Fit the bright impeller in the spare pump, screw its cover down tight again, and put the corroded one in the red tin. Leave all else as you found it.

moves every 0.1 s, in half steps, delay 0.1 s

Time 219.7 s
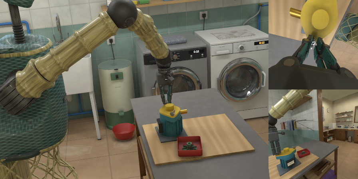C521 R527687702501600500401501487032e487559613

R501480496499412502500
R501484498500398500500
R500492500500390500500
R499498502500390500500
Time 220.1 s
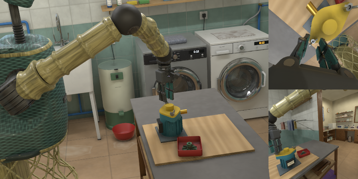C521 R528683702500600500431500428032e492567604

R500500500500388500500
R500500500500388500500
R500500500500390500500
R500500500500394500500
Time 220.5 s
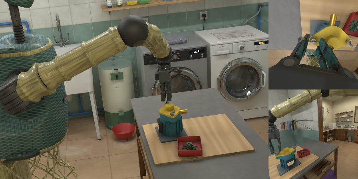C521 R528683701500600499508499400032e497576597

R500500500500396500500
R500500500500396500500
R500500500499394502500
R500500500499392502500
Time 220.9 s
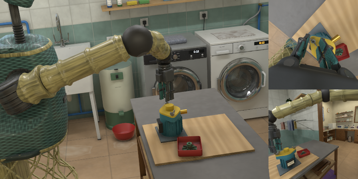C521 R528683702501600500576499435032e499584593

R499502502500394500500
R500500500500394500500
R498500499502394501500
R500500500500394500500
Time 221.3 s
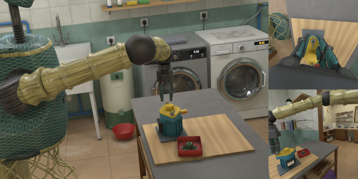C521 R528683702500600499600500509032e501591590

R499500502500394500500
R499500502500394500500
R500500500500394500500
R501500498500394500500
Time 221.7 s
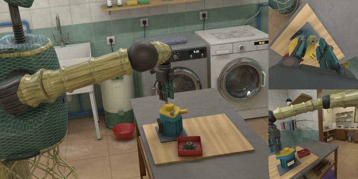C521 R528683702500600500563500577032e503597588

R500500500500394500500
R497500501500396500500
R497500501500398500500
R500498500500400500500
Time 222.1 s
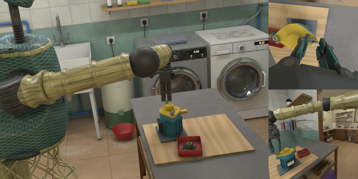C521 R528683702500600500490500599032e503601587

R500500500500398500500
R500506500500398500500
R500512500498398499500
R500518500498416499500
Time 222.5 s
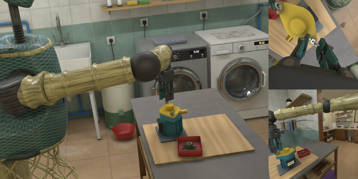C521 R528684701500600500424500565032e504605586

R499522502500440500500
R499516502500466500500
R500506500
hold
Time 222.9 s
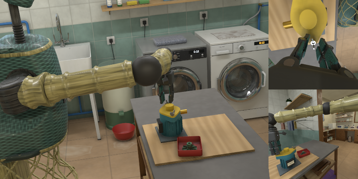C521 R528687702500600499405500532032e504608587

hold
R500498500502504501468
R500498500502514501500
R498500499500546500500
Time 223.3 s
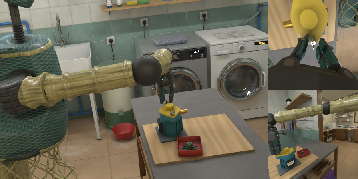C521 R528687702500600500406500534016e504608586

R498500499500580500500e499494502
R498500499500596500500
R498500499500602500500
R498500499500604500500
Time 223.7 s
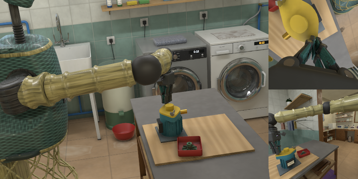C521 R528687701500600500441500580003e504606587

R497500501500604500500
R497500501500602500500
R497500501500602500500
R497500501500604500500
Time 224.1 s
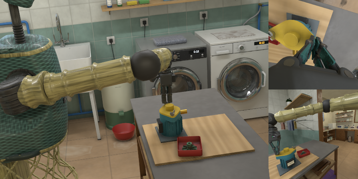C521 R528687701500600500513500599003e503601588

R497500501500604500500e498486506
R497500501500602500500
R497500501500602500500
R499500502500604500500
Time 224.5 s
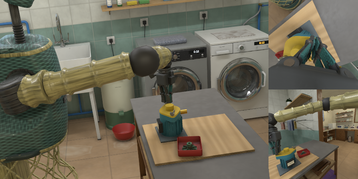C521 R528687701501600500578500562003e503597589

R499500502500602500500
R499500502500602500500
R499500504500602500500
R499500504500604500500
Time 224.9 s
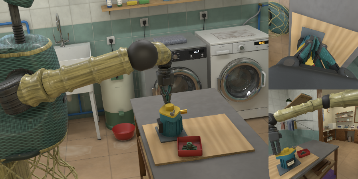C521 R528687701500600500600500490003e502592591

R499500504500606500500
R499500502500608500500
R499500502500608500500
R499500502500608500500
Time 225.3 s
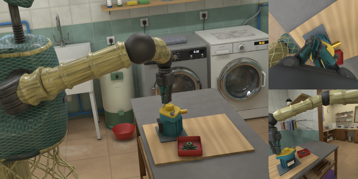C521 R528687701500600500563500422003e500586594

R499500502500608500500
R499500502500608500500
R499500502500608500500
R499500502498608499500
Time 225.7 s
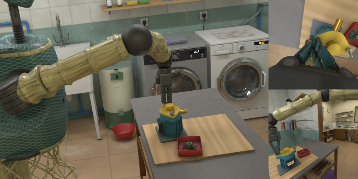C521 R528687701500600500488500401003e497578598

R499500502498608499500
R499502502500608500500
R499502502500606500500
R499502502498608499500
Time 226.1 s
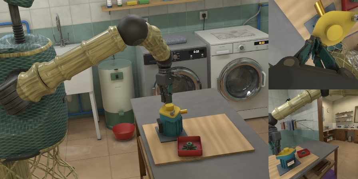C521 R528687701500600500420500440003e493569604

R497502501498608499500
R497502501498596499500
R497502501498568499500
R497502501497544501500e475468540
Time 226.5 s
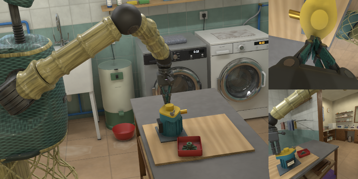C521 R528687701500600500400500509003e489561611

R496502501499536502500e456446572
R495504502497534501500e440436594
R495504502498534499500e436444599
R495504502498534499500e439456595
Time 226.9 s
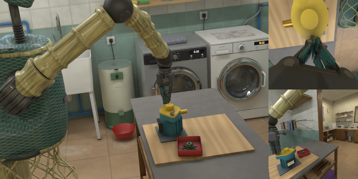C521 R528687701500600501407500536003e478550627

R496504501497530501500e448470582
R496504501497518501500
hold
hold
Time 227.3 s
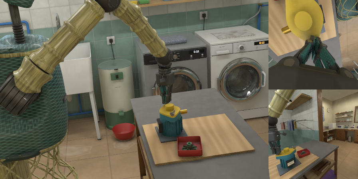C521 R528687701501600501415500552003e471545637

R496502501497502501540
R495502502497500501540
R495500502499500502540
R503496499500500500530
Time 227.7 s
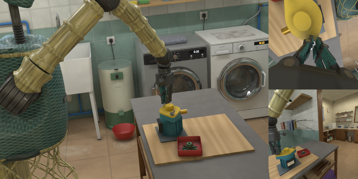C521 R527687702501600500415501552033e471545638

R501480496500496500500
R495460496501488498500e493478470
R479438486506464489500e484456437
R460428474508440482500e467436417
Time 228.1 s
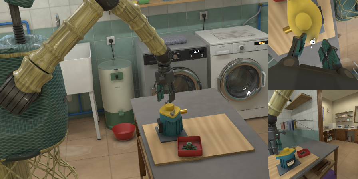C521 R527681701502600501411501546050e469540631

R447426463506424477500
R443432463505420474500
R446438466501424473500
R450444468498432474500
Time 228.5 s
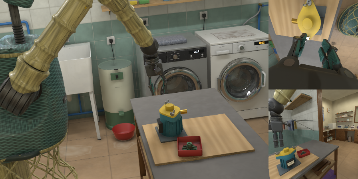C521 R516666693517598511402518493050e457525614

R459454473498450480500
R470468481498468487500
R486484491498484493500
hold
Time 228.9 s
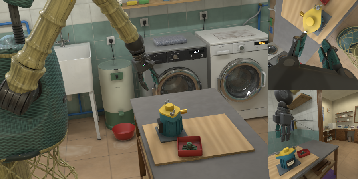C521 R507657688527595517413531461050e448518606

R501500503499500502500
hold
R501500498
hold
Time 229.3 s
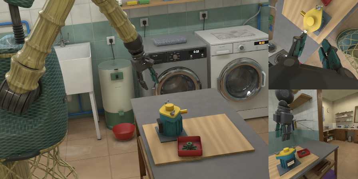C521 R508657688526595517414531460050e449518606

hold
hold
hold
hold
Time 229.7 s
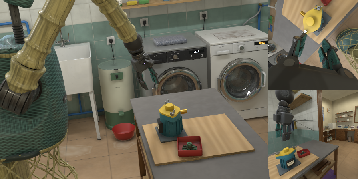C521 R508657688526595517414531460050e449518605

hold
hold
hold
hold
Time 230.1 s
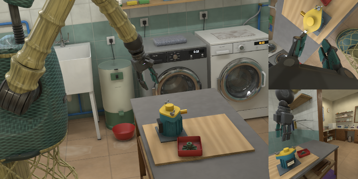C521 R508657688526595517414531460050e449518605

hold
hold
hold
hold
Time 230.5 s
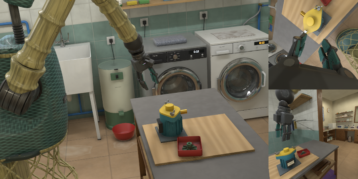C521 R508657688526595517414531460050e449518605

done
